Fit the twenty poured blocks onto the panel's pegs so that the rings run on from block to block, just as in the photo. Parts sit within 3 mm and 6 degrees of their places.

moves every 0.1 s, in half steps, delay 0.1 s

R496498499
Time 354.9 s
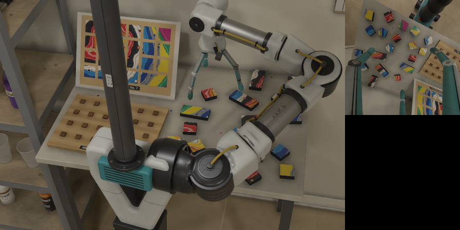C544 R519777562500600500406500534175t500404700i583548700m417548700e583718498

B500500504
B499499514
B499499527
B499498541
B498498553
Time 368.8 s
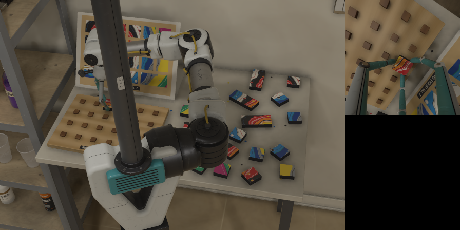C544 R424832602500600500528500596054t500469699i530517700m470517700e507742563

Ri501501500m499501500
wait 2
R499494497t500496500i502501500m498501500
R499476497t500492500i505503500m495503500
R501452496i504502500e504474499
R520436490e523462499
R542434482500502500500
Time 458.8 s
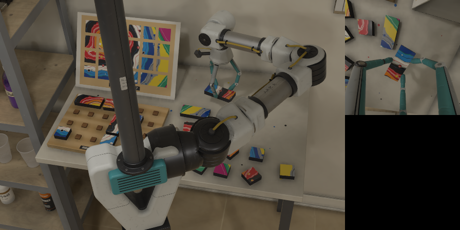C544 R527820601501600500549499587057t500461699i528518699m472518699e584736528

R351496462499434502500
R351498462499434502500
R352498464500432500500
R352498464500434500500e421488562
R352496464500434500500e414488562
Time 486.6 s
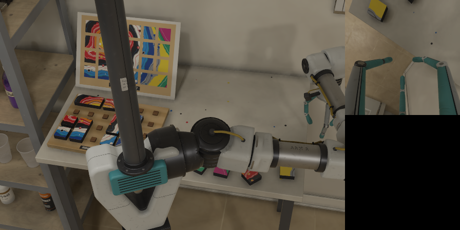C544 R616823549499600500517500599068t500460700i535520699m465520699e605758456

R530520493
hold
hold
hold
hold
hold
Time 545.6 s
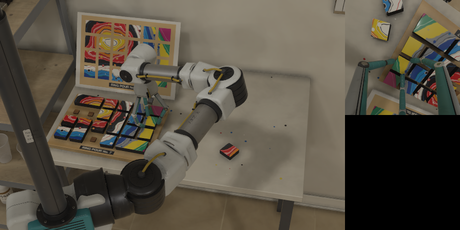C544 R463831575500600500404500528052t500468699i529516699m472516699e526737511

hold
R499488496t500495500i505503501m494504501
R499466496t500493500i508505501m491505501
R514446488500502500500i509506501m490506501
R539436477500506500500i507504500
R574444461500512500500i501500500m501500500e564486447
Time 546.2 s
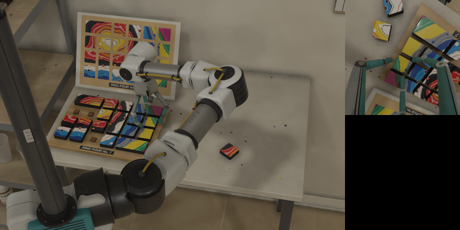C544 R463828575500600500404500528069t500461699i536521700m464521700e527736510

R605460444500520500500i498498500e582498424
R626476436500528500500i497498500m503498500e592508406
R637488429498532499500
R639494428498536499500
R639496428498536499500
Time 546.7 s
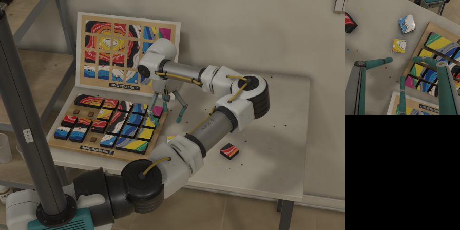C544 R485820565500600500409499543068t500460699i535520700m465520700e545737491

R640498426500536500500
R640498426499536497500
R640498426499536497500
R639500428499534497500
R632508430500530500500
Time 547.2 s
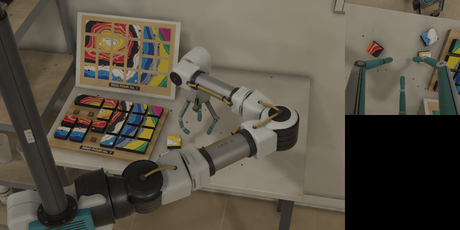C544 R510820552500600500421500561068t500460699i535520700m465520700e557743473

R620520436500522500500
R594534451498514499500
R559546469499508497500
R528544484
hold
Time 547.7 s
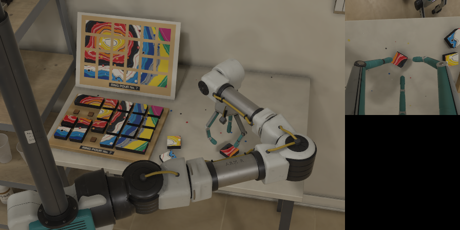C544 R532826541500600500431500572068t500460699i535520700m465520700e563749454

R502514494
hold
hold
hold
hold
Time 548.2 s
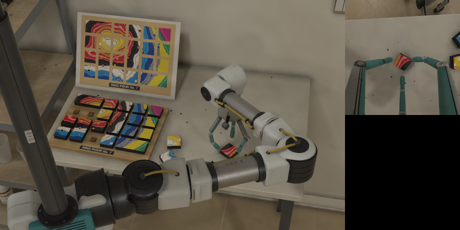C544 R533829541500600500431500572068t500460699i535520700m465520700e563749454

R496516499
R496532501
R496542501
R498538499
R499524497e497506501
Re498510499
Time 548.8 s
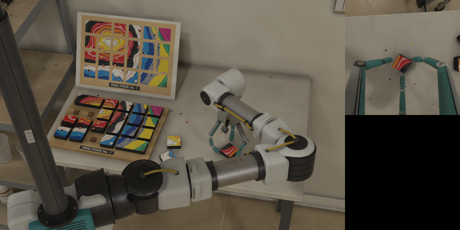C544 R533835541500600500431501572068t500460699i535520700m465520700e563749455

hold
Rt500502501i497499500m503498500
Rt500508501i493496500m508496500
Rt500501500i499499500m501499500
Rt500505499i493496499m507496499
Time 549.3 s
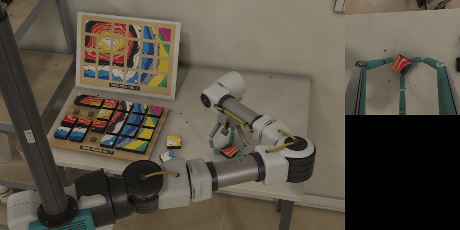C544 R533836541500600500431500572061t500463700i532519700m468518700e563750455

Rt500503500i498499500m502498500
Ri496498500m504498500
Rt500504500i501501500m500501500
Rt500503499i495497499m506498499
Rt500506498i490495497m510494497
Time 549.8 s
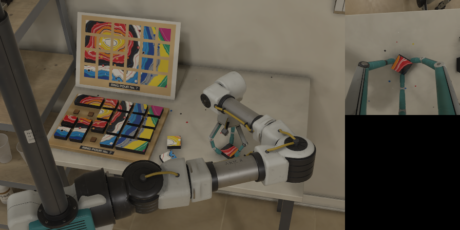C544 R533836541500600500431500572053t500469699i530517700m471517700e563750455

Ri490495498
R499492497t500506499i490495498m510495498
R499472497i490497499m510498499
R494448498
R482424505i490496498m511497498
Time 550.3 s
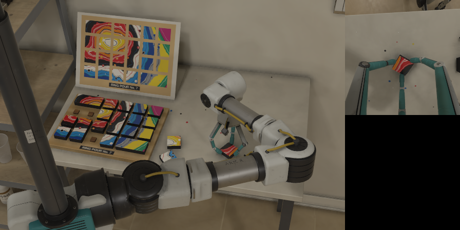C544 R533835541500600500431500572048t500472698i529515699m472515699e563750454

R465414512500498500500t500503500
R431424524i489496498
R402442537500494500500
R376466546500492500500t500503499m511497498
R364480550500488500500
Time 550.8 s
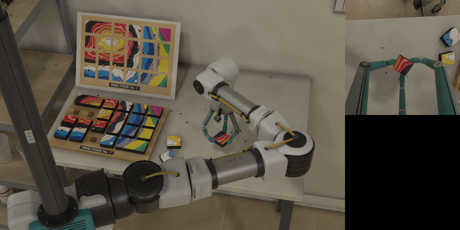C544 R525822544500600500430500572048t500472699i529515699m472515699e562748460

R357492550499486502500i489497498
R357496552499484502500e447462611
R357496552499482502500e436462612
R357496552500482500500m511498498e428464609
R357498552502482501500e423466605
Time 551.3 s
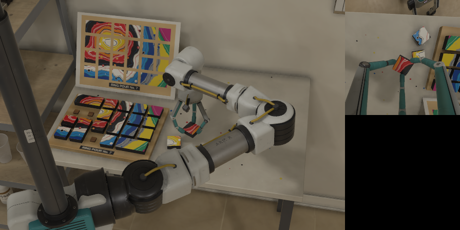C544 R498820555500600500424500565048t500472699i529516699m472515699e552740481

R357498552502482501500
R357496552502482501500
R357496552502480501500
R357496552500480500500t500502500i489497498
R357496552499482502500e389486588
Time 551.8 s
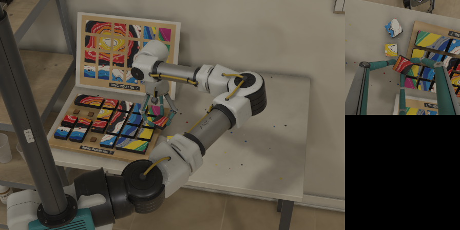C544 R469820567501600500416501554048t500473699i529516699m473515699e532734506

R357498552501482503500e385484580
R355496551501482503500e380490572
R357498552502482501500e377498567
R357498552502482501500e370504563
R357498552502482501500e369508554
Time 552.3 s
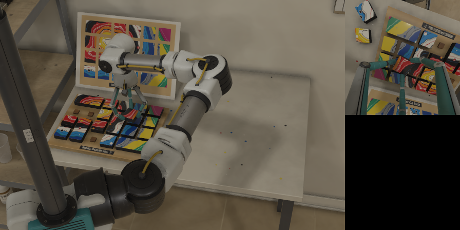C544 R441820577500600499410501543048t500472699i529516699m473515699e508732520

R357496552502482501500e360512549
R357496550502482501500i488498498e354512541
R357498550502484501500
R357500550502486501500
R360504549502490501500
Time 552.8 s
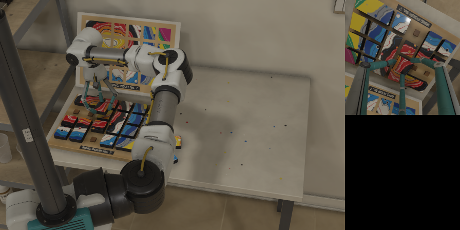C544 R417820587500600499406500533049t500472699i529516699m472515700e485733527

R374510545502492501500
R393518537t500501500
R427528522
R458534512
R484528503
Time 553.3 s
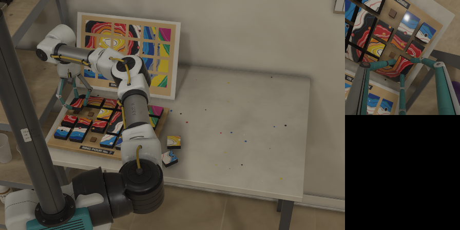C544 R393824596500600499404501528049t500472699i529516699m472515700e454741528

R496516501
Rm512498498
hold
hold
hold
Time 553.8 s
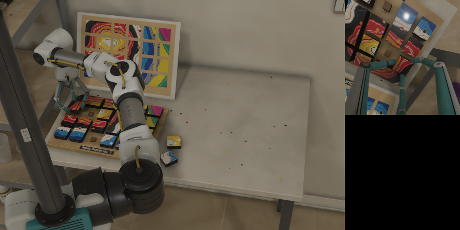C544 R392827597500600500404500528049t500472699i529516699m472515700e454742528

R497506495
R498516493
R498520493e494512500
R497518495e490506499
R499512497e490506499
R499506497
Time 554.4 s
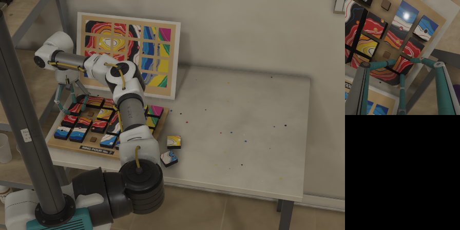C544 R392830596500600500404500528049t500472699i529516699m472515700e453743528

R499504496
hold
R499502496
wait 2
Rt500501500i494499499m506499499
Rt500499500i499500500m500500501
Ri501501500m499501500
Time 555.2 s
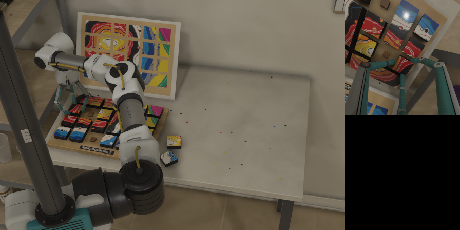C544 R392831596500600500404500528049t500472699i528516699m472515700e453743528

Rt500498500i502501500m498501500
Rt500498500i503502500m498502500
Rt500497500i504502500m497502500
Rm496503500
Ri505503501m495503500
Ri505503501m495503501
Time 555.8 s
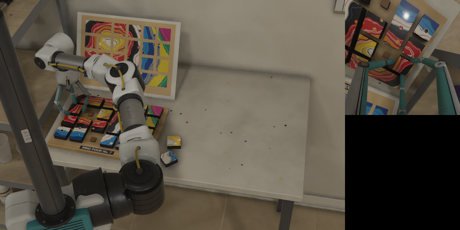C544 R392831596500600500404500528053t500468699i529517699m471516699e453743529

Ri506503501m495503501
R499490497t500493500i511506501m490505501
R499468496t500492500i513507501m488507501
R510450489500498500500i514507501m487507501
R532440473500496500500i512505501m490505501
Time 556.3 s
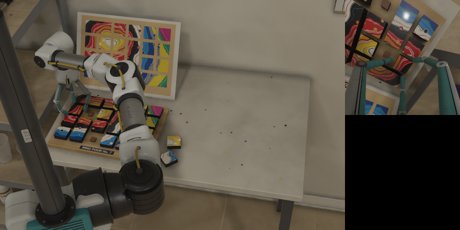C544 R392828596500600500404500528075t500460699i540523700m461523700e454742529

R561444455500490500500i498499500m501499500
R588458436500484500500i493496500m506497500e639458501
R608474422500476500500i492496500e654462494
R618486415498470499500
R622492410498466499500
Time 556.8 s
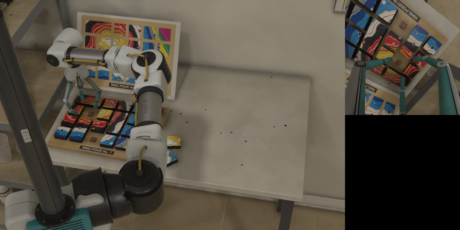C544 R405821587500600501402500520070t500460699i536521700m464521700e474735529

R622498410498464499500
R622498410498462499500
R622498410498462499500e641494449
R620498409498462499500
R620496411498462499500
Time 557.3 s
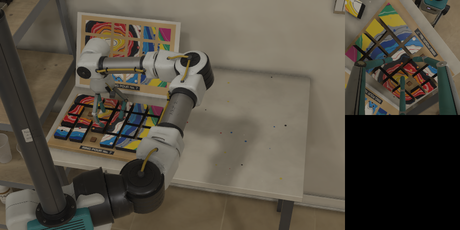C544 R429820571500600501400500495069t500460699i536521700m464521700e504732522

R620498409498462499500
R622496411498462499500
R622498410499462497500
R622498410499462497500e615516401
R622500411499464497500
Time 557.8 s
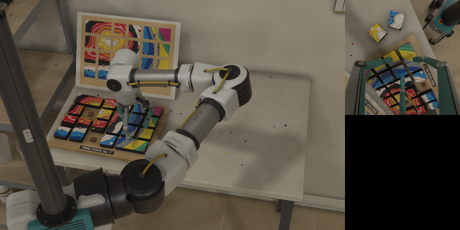C544 R453820554500600501405500470069t500460699i536521700m464521700e529734508

R622502411498466499500
R612510417498474499500
R600522425498482499500
R573536444
R545546464499494497500
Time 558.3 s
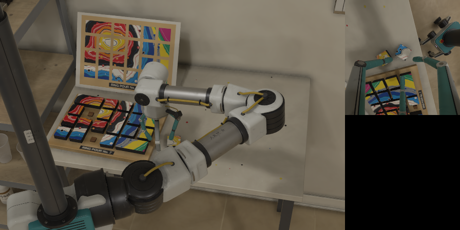C544 R477823537499600500412500452069t500460699i536521700m464521700e551740484

R521542482
R507528492
R499514496500500500500
hold
R499500497
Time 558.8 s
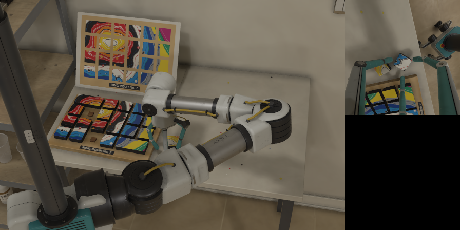C544 R480829535500600500413500451069t500460699i536521700m464521700e552743482

hold
hold
R499516497
R497532497
R497540497
R496536499t500502500i497498499m503498499
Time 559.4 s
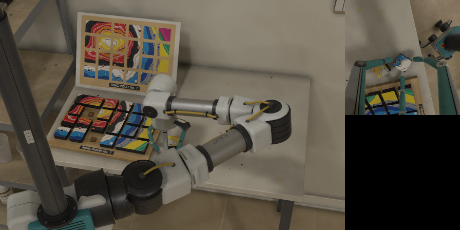C544 R480832535500600500413500451069t500460699i536521700m464521700e552743482

R498524499t500508500i492496499m508495499
Rt500506500i495497500m505497500
Rt500504499i494497499m506497499
Rt500506499i491495499m509495499
Rm509495498
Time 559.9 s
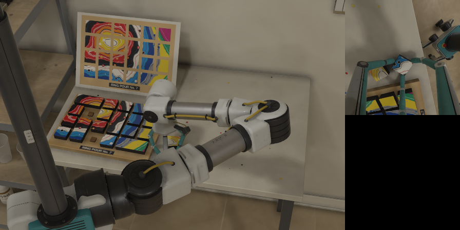C544 R479836535500600500413500451054t500467699i529517699m471517699e552744483

Rt500505500i491496499
Rm509496498
R499494497t500504499
R499474497
R496450499500502500500e504486493
R484426503500510500500i491497498m509498499e499476502
R466414508500520500500
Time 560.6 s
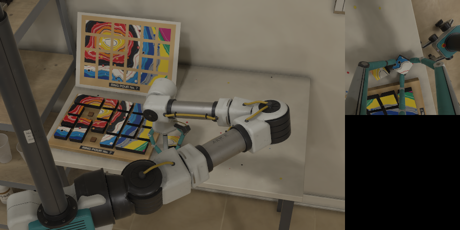C544 R479834535500600500412500452049t500471698i528515699m472514699e552744482

R442426517500542500500i490497498
R425444524500562500500
R416466525500580500500m510498498
R415480527500588500500m510499498
R419490524500590500500i490498498e441476565
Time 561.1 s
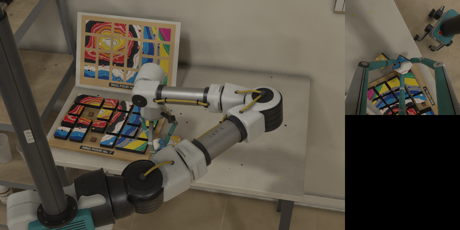C544 R468821539500600500401500484049t500471698i528515699m472515699e544737493

R420494524500592500500
R420496524500592500500t500501500
R420496524500592500500
R420498524502592501500
R419498524502594501500e437490551
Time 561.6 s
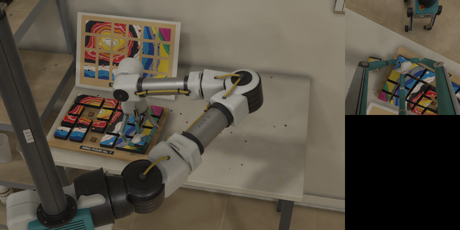C544 R454820544500600500407501538049t500471698i528515699m472515699e535734503

R420498524501594503500i490499498e436490548
R420496524501594503500e434490546
R420496524501592503500m510499498e433490543
R420496524502592501500
R420498524500592500500
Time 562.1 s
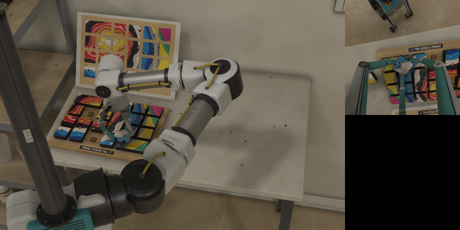C544 R438820550500600500452500587049t500471698i528516699m472515699e519731515

R419498524500592500500m510499498
R413500526500592500500e420494537
R408502529502590501500t500500501
R407510528502574501500
R413518526502554501500
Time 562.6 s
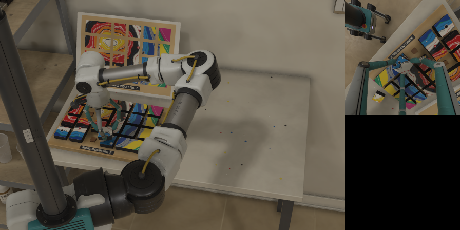C544 R423821555500600500504500600050t500471699i528516699m472516699e506730521

R435530519t500503499i492496498m508496498
R460534512501516503500
R482528503
R494516500t500502499
Rm508498498
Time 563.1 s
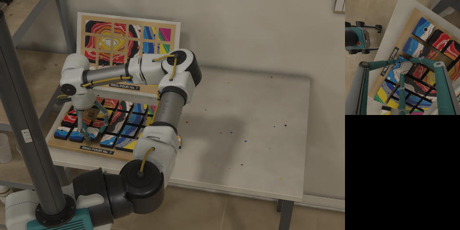C544 R412826559500600500528500596049t500471699i529515699m472515699e495733525

Ri491498498
hold
hold
R501508498501498498500
R501516498
R501520498
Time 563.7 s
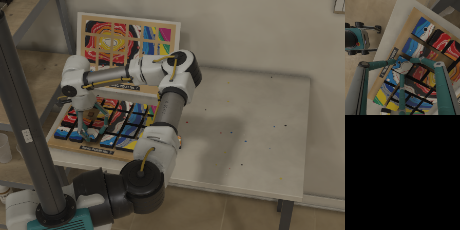C544 R412827559499600500529500596049t500471698i528515699m472515699e495733525

R501518498m509498499
R501514496
R499510496
Rm509498498
hold
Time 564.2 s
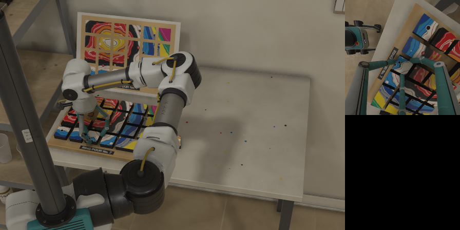C544 R412831559500600500528500596049t500471698i529515699m472515699e495735526

hold
Rt500501500i496499499m504499499
Rt500501500i500500501m500500501
Rt500499500i501501500m499500500
Rt500498500i502501500m498501500
